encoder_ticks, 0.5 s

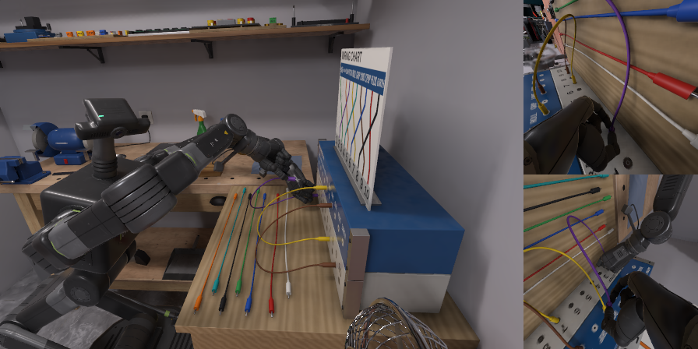R joints 135 15 -94 86 80 -63 -27, 621 26 175, 77 -32 -56, 16 94 -31, 1, tips 18 34 107, 20 56 109, 7 45 63, -11 43 55, -22 42 51. L joints 120 43 -102 87 92 -40 -70, 705 180 36, 81 17 -57, 2 95 30, 1, tips 18 -35 106, 18 -57 108, 7 -45 63, -10 -43 56, -22 -41 51. Torso joints 137. Base. Camera 612 -694 513, -9 91 -41, 100 8 -4
3584,2219,979,3031,2955,1326,1740,1,18,34,107,20,56,109,7,45,63,-11,43,55,-22,42,51,3412,2539,887,3038,3095,1594,1249,1,18,-35,106,18,-57,108,7,-45,63,-10,-43,56,-22,-41,51,137,0,0,2048

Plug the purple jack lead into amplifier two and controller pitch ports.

3583,2218,978,3029,2955,1327,1738,0,19,43,102,20,48,104,7,45,63,-11,43,55,-21,42,51,3405,2528,892,3014,3105,1594,1232,0,21,-56,93,23,-37,94,7,-45,63,-10,-43,56,-22,-41,51,137,0,0,2048
